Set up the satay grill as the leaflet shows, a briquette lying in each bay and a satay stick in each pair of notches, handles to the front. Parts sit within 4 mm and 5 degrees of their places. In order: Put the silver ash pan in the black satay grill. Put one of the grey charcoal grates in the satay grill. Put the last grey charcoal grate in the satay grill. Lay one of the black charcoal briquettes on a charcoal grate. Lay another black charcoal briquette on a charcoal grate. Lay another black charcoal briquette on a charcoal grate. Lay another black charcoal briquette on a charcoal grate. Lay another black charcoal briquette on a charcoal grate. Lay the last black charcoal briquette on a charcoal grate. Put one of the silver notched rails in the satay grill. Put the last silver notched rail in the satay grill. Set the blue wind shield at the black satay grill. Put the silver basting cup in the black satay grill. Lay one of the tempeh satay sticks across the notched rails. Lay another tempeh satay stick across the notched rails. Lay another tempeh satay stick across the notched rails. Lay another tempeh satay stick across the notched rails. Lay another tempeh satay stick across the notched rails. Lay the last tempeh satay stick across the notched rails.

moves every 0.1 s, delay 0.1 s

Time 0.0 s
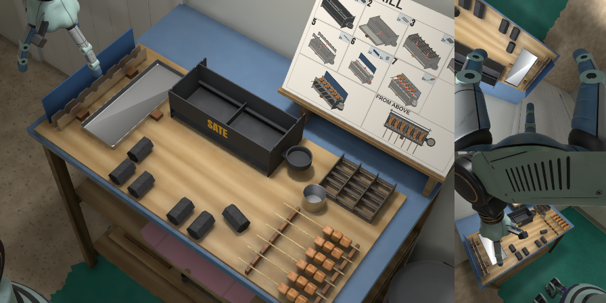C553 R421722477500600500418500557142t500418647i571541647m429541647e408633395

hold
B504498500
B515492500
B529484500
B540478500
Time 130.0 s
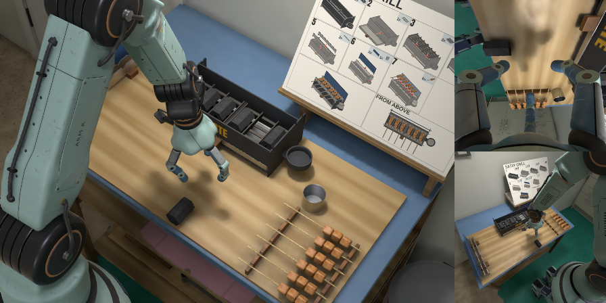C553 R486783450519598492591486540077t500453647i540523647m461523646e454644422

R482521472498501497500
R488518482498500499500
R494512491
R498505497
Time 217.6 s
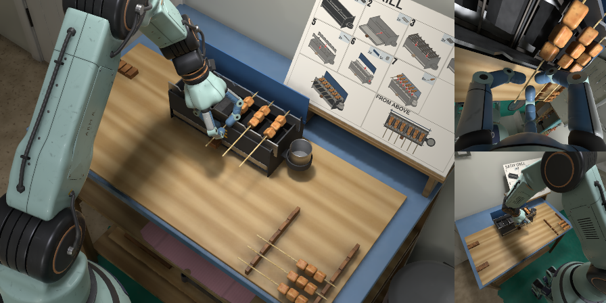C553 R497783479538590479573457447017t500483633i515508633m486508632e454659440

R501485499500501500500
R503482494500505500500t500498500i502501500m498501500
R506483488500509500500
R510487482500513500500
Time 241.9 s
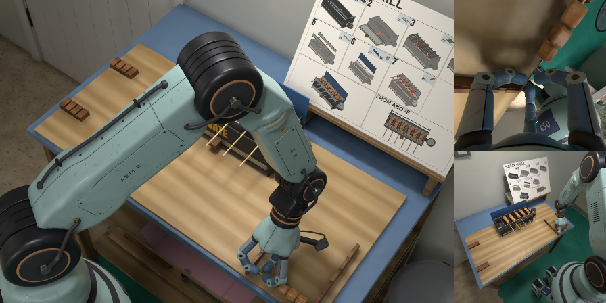C553 R518805400475591466446458427013t500486633i513507633m487507633e496670411

Rt500504500i495497500m505497500
Rt500505500i495497500m505497500
Rt500499500i495497500m505497500
Rt500501499i498498498m502499498
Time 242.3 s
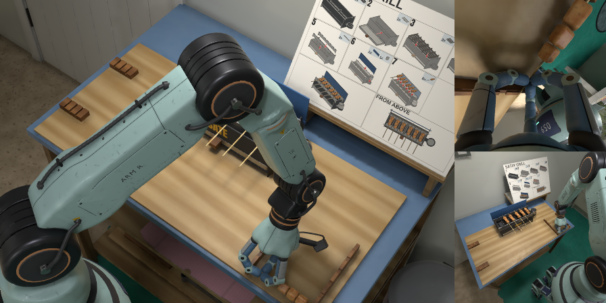C553 R517806400475591466446458427003t500490633i508505634m492505633e496671411

R500501500t500504497i495496495m505497495
Rt500507495i492495492m508495492
Rt500507495i491495492
Rt500505497i494496495m506496496
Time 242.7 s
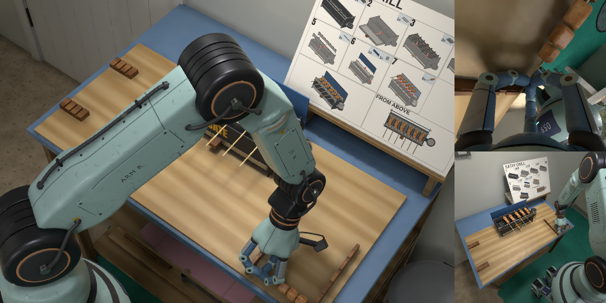C553 R517806400475591466446458427000t500491632i506504632m494504632e496671411

Rt500502499i496497497m503497498
hold
R500500500
R500493501
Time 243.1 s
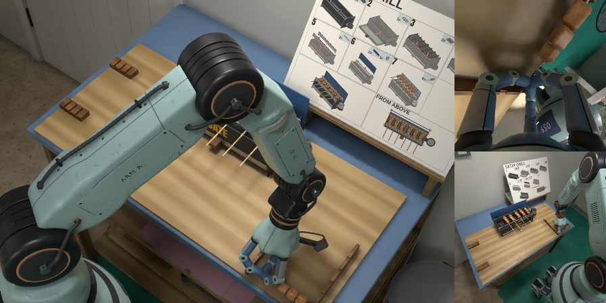C553 R517805400475591466446458427000t500491631i506504632m494504631e496671411

R499484502500499500500
R495474509500496500500
R490468518500492500500
R486468528500488500500
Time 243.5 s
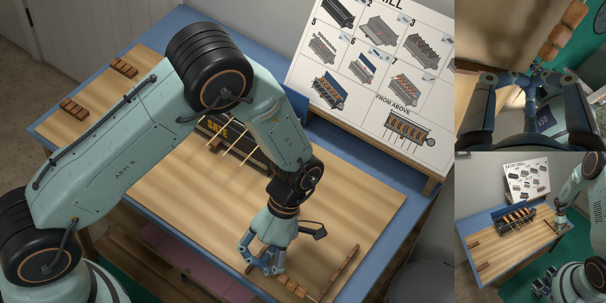C553 R516797403477591465449458425000t500491632i506504632m494504632e492665411

R483471535499485501500
R481475537499483501500
R480478539500482500500
R479481539500483500500
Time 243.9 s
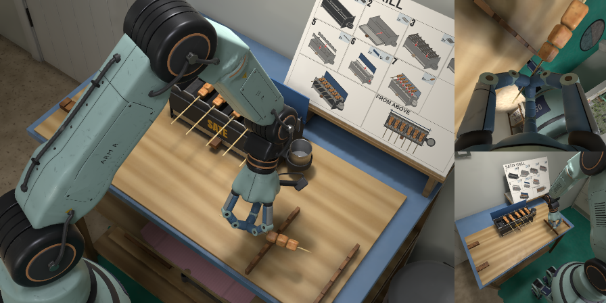C553 R509785419486591460468458415000t500491632i506504632m494504632e479656417

R479484538500483501500
R480486539500483501500
R480486540500482501500
R480488539500483501500
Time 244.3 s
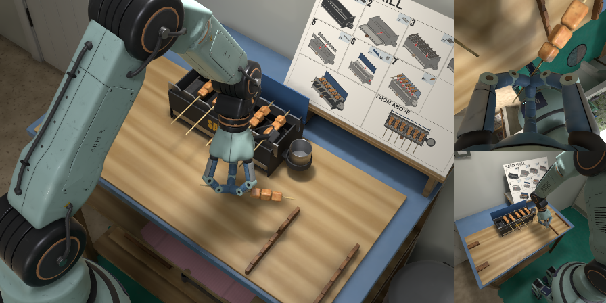C553 R500777436497591458492458410000t500491632i506503632m494504632e467652423

R480490538500483500500
R480491538500483500500
R479491539501483500500
R480493539501483501500
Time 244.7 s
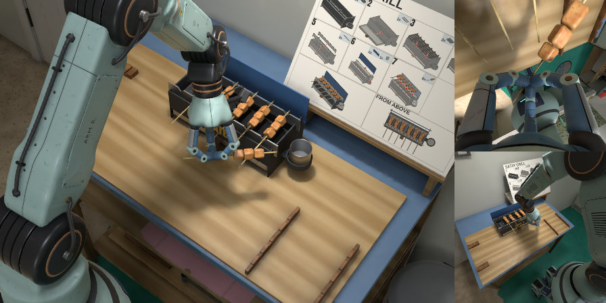C553 R491773454509590458517457411000t500491632i506503632m494504632e459651429

R480494539500482501500
R480495539500482500500
R480496538500483500500
R480497538500483500500
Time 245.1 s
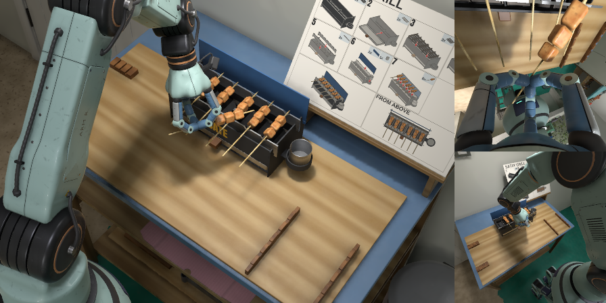C553 R483770471519590462540457419000t500491632i506503632m494504632e451653435

R480499539500482500500
R480501539500482500500
R480505537501483500500
R482509535501484500500
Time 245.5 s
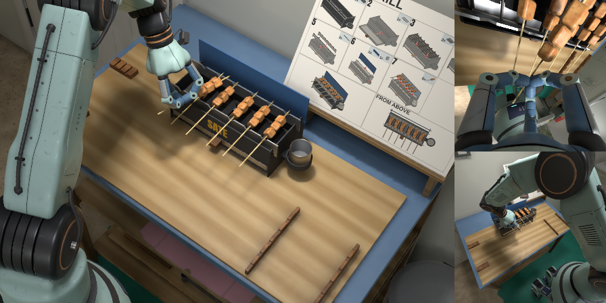C553 R474770489529590468560457433000t500491632i506503632m494504632e444657442

R484512531501486500500
R489515521500490500500
R494515511500495500500
R498510504501498501500
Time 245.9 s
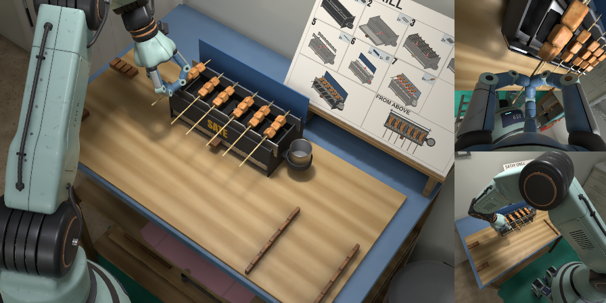C553 R468775500534590473571457445000t500491632i506503632m494504632e440664449

hold
R500500500
hold
hold
hold
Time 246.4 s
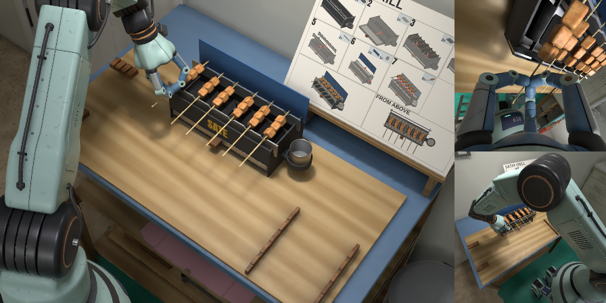C553 R468777501534591474572458445000t500491632i506503632m494504632e440666450

R502505500502498498500
R503511501504497497500
R501513501503498498500
R500511500
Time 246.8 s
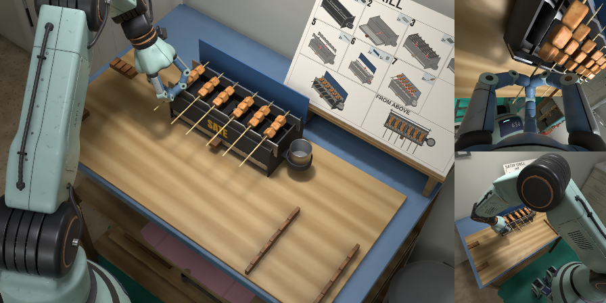C553 R469780501537590478573458446000t500491632i506503632m494504632e440666450

R500507500
hold
hold
hold
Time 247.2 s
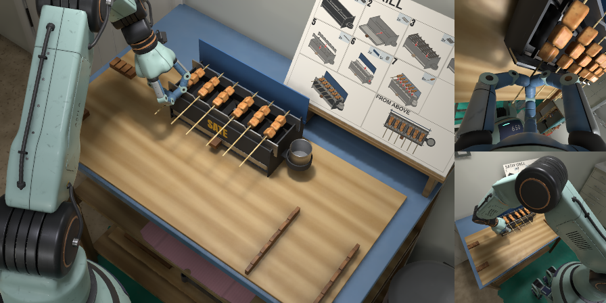C553 R469783501537590479573458446000t500491632i506503632m494504632e440667451

hold
Rt500502499i497498498m502498498
Rt500498500i502501499m498501500
Rt500494501i506504501m493504501
Rt500493501i508505501m492505501
Ri506504501
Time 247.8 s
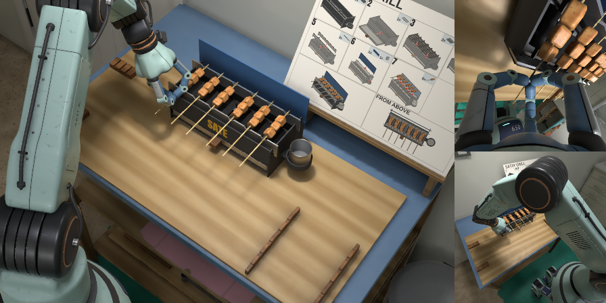C553 R469783501537590479573458446007t500487632i509505632m491505632e440667451

hold
hold
hold
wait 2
R500493500
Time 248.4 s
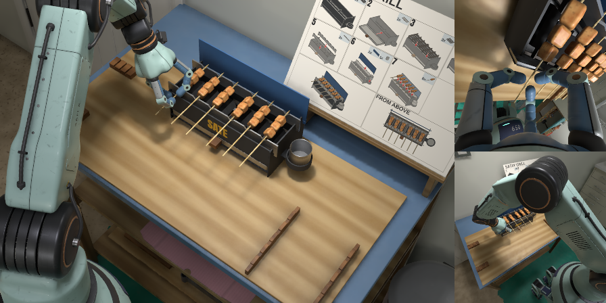C553 R469783501537590479573458446017t500484633i514508633m486509633e440667451

R499487499t500494500i505503500m495502500
R497484495500500502500t500484501i515508501m486508501
R493483490502500503500
R487481482504500506500t500490501
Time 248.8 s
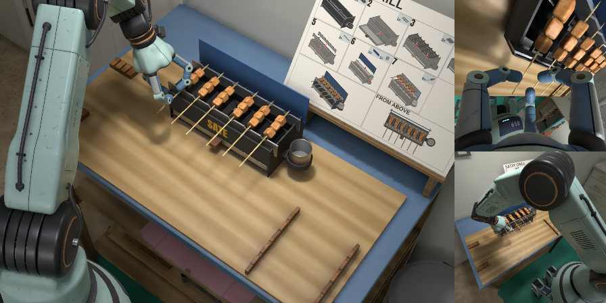C553 R468777500536591480573459446035t500474633i522513634m478512633e439664449

R481478473505501509500
R478477468505502511500i501501500m498501500
R476477465506501511500
R475479464506501512500
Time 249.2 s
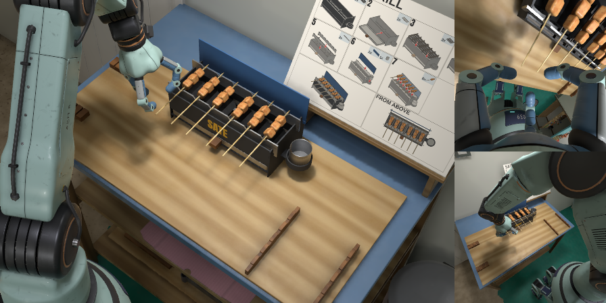C553 R459768488523596487577474442049t500467634i529516634m472516634e438650436

R475481464506502512500
R477484467506502512500
R479488470505501511500
R486495478503501508500
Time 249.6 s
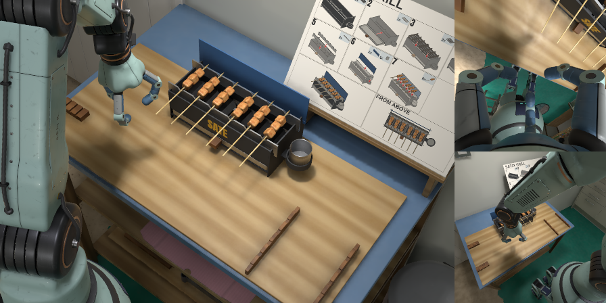C553 R447760474507600497579493439050t500467634i528517634m471517634e437637417

R491500486502501505500
R495501493
hold
hold
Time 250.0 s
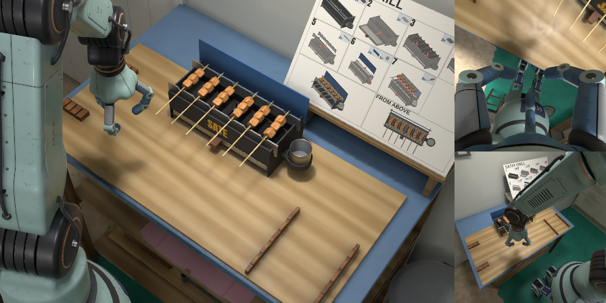C553 R444760468501600500579499439050t500467634i528517634m471517634e436634409

hold
hold
hold
hold
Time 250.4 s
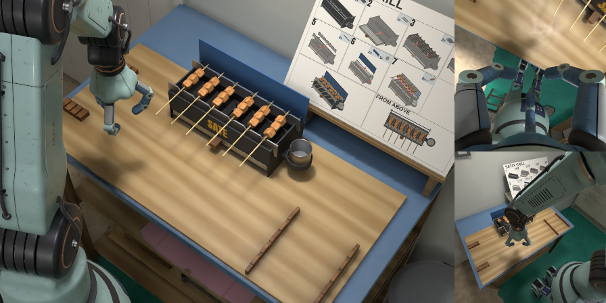C553 R444760468501600500579499439050t500467634i528517634m471517634e436634409

hold
hold
hold
hold
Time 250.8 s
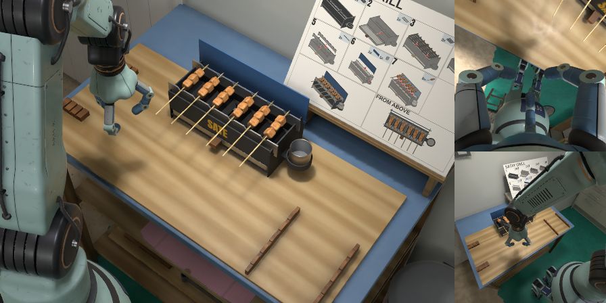C553 R444760468501600500579499439050t500467634i528517634m471517634e436634409

done
